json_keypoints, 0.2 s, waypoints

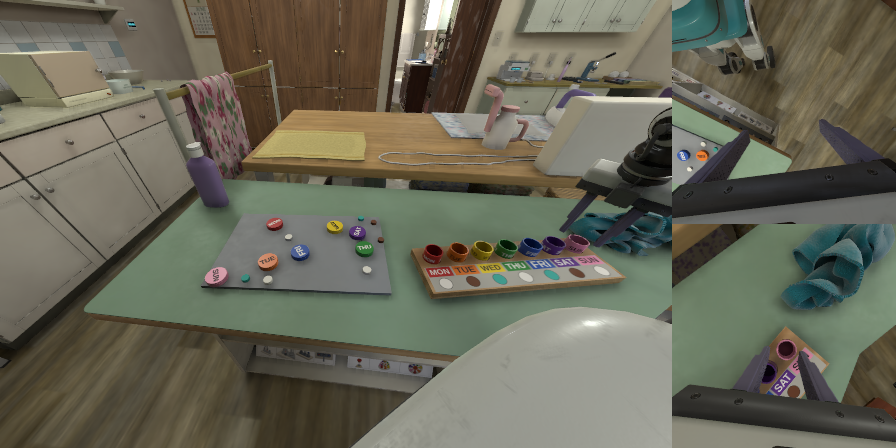R 171 -738 1009, 3 -22 -97, -99 -11 0, 52. L 380 269 1184, 0 0 -100, 0 100 0, 128. Head -32 40. Camera 142 -44 1362, 65 -40 -64, -52 -85 0
{"right": {"points": [167.7, -711.0, 1126.4, 206.7, -733.9, 1009.6, 135.0, -741.5, 1009.3]}, "left": {"points": [380.0, 269.4, 1303.6, 379.9, 343.4, 1183.6, 380.0, 195.4, 1183.6]}, "head": [-0.550, 0.698]}

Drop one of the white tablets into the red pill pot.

{"right": {"points": [183.4, -676.6, 1134.4, 210.6, -700.1, 1017.5, 163.9, -706.3, 1017.4]}, "left": {"points": [380.2, 269.4, 1303.5, 380.0, 343.3, 1183.4, 380.3, 195.3, 1183.5]}, "head": [-0.547, 0.701]}
